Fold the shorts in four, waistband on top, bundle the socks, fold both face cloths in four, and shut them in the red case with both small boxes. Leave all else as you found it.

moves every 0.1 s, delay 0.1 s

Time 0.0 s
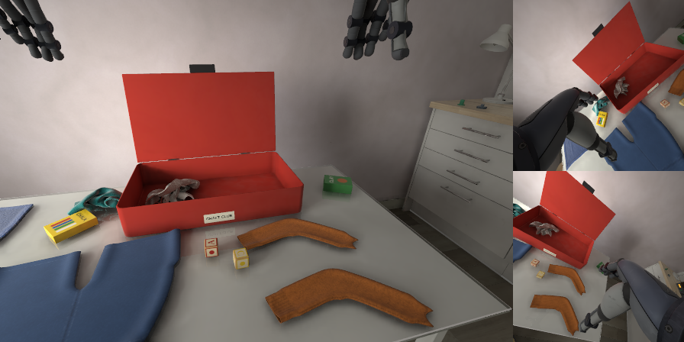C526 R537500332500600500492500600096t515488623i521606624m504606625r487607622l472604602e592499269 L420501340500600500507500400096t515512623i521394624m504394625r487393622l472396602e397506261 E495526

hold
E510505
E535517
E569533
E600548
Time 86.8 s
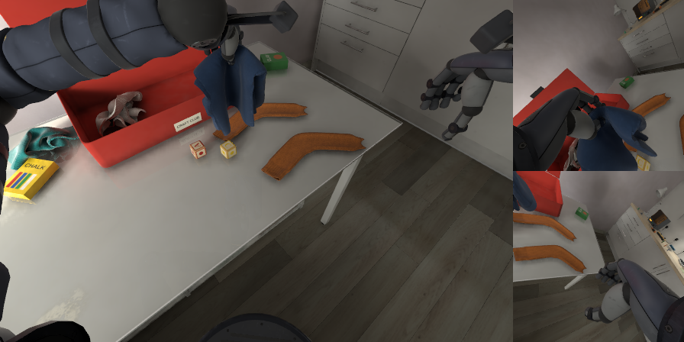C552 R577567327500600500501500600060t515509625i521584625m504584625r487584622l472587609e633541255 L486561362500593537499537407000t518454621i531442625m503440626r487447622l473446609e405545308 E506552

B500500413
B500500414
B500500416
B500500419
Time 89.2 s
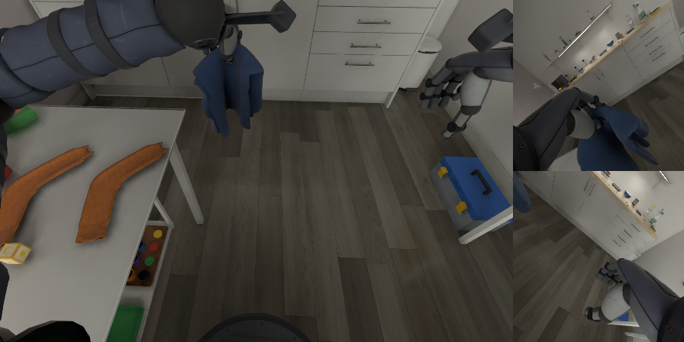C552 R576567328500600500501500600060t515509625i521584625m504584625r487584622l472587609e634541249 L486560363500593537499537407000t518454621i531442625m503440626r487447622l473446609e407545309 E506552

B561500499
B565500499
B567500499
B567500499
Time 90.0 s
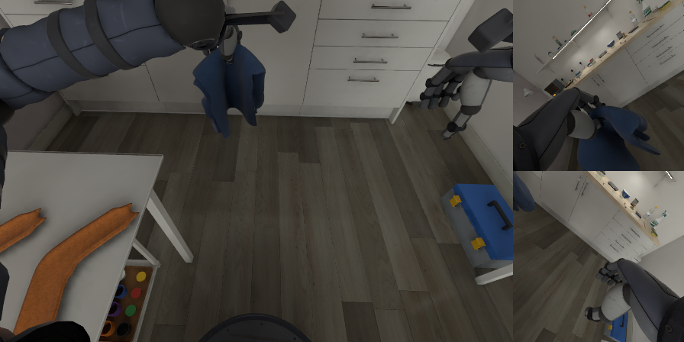C552 R576567328500600500501500600060t515509625i521584625m504584625r487584622l472587609e634541248 L486561362500593536499536407000t518454621i531442625m503440626r487447622l473446609e407545308 E506552

B534500499
B523500499
B511500500
B503500503
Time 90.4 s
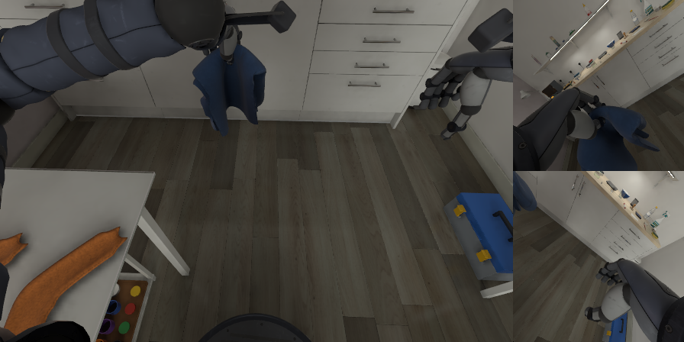C552 R576567327500600500501500600060t515509625i521584625m504584625r487584622l472587609e634541250 L486561362500593536499536407000t518454621i531442625m503440626r487447622l473446609e407545310 E506552

B501500510
B503500519
B505500528
R498501502 L498501502 B506500536
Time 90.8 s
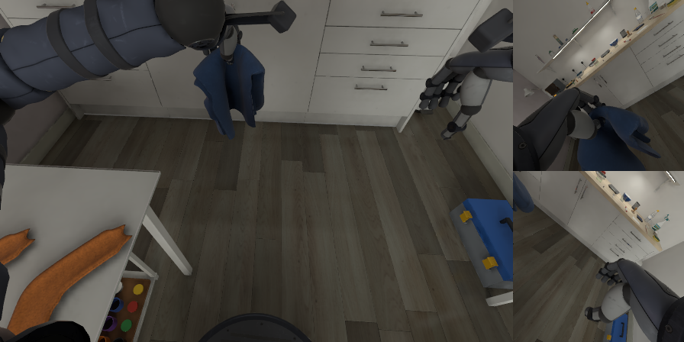C552 R576567328500600500501500600060t515509625i521584625m504584625r487584622l472587609e634541250 L486560362500593537499537407000t518454621i531442625m503440626r487447622l473446609e408545312 E506552

R498500500500499500500 B507500543
B509500550
L499499499 B510500557
B511500564
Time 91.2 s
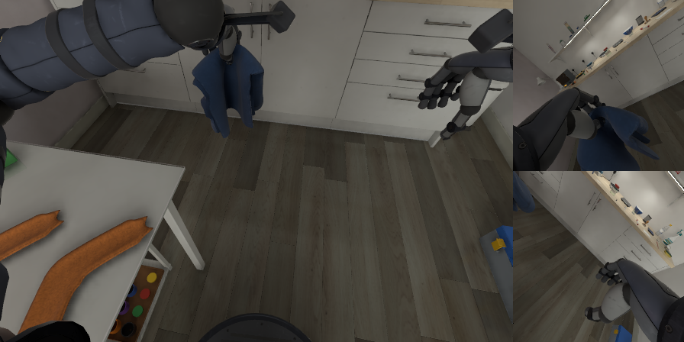C552 R576567328500600500500500600060t515509625i521584625m504584625r487584622l472587609e635541248 L486560362500593537499537407000t518454621i531442625m503440626r487447622l473446609e409545313 E506552

R499500501 B512501570
B513501574
B514501578
L499500500 B514501580
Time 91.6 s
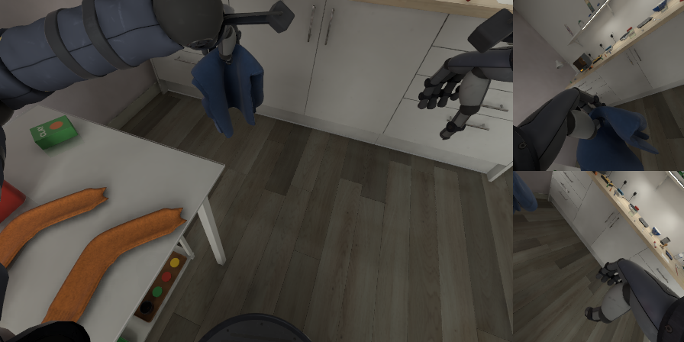C552 R576567328500600500500500600060t515509625i521584625m504584625r487584622l472587609e635541247 L485560362500593537499537407000t517454621i531442625m503440626r487447622l473446609e410545313 E506552

B515501583
R499500500 B515501584
L499499499500499500500 B515501585
B514501585
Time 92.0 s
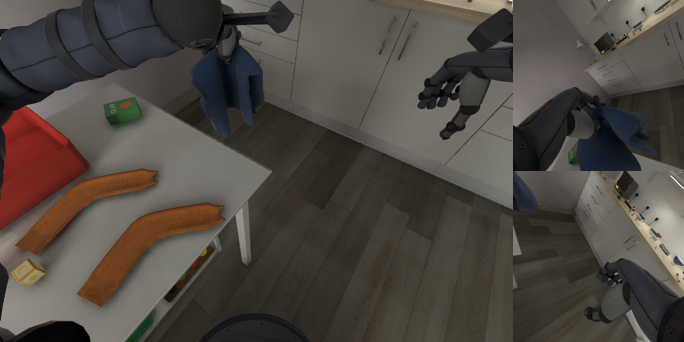C552 R576567328500600500500500600060t515509625i521584625m504584625r487584622l472587609e635541246 L485561362500593537499537407000t517454621i532442625m503440626r487447622l473446609e410546313 E506552

L500499499500500500500 B514501583
B514501581
B514501577
B513501573
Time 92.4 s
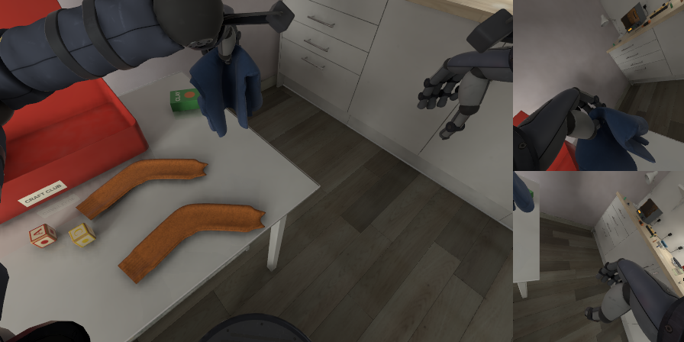C552 R576567328500600500500500600060t515509625i521584625m504584625r487584622l472587609e634541251 L485560362500593537500537407000t517454621i531442625m503440626r487447622l473446609e407546311 E506552

Lr500501499 B512501568
B511501562
B510501555
R501499499 L501499499 B508501548
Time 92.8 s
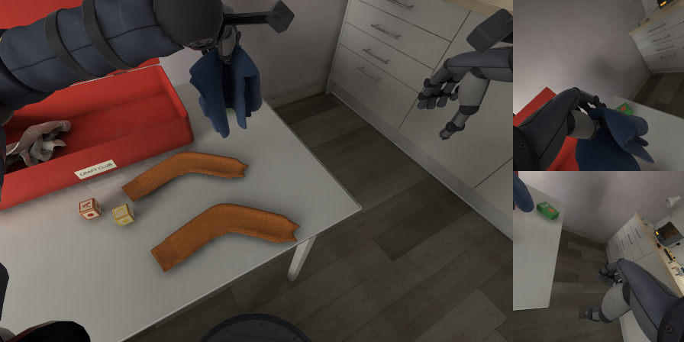C552 R576567328500600500500500600060t515509625i521584625m504584625r487584622l472587609e635541248 L485561362500593537500537407000t516454621i531443625m503439626r487448621l473446609e409546312 E506552

B507501541
B506500533
B505500524
R501500499 L501499500 B503500516
